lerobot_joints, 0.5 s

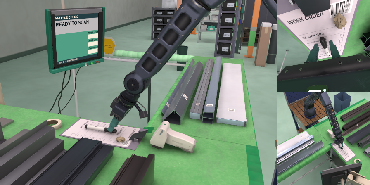R joints 2 36 0 108 2 9 -3, 928 -94 34, 46 0 -89, 0 100 0, 34. Camera 541 734 526, 30 -88 -36, -95 -32 0
{"j1.pos": 1.5, "j2.pos": 36.2, "j3.pos": 0.5, "j4.pos": 107.6, "j5.pos": 1.6, "j6.pos": 8.9, "j7.pos": -2.5, "grip.pos": 31}

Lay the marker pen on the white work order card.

{"j1.pos": 1.4, "j2.pos": 26.6, "j3.pos": 0.3, "j4.pos": 111.5, "j5.pos": 1.5, "j6.pos": 14.8, "j7.pos": -2.3, "grip.pos": 31}
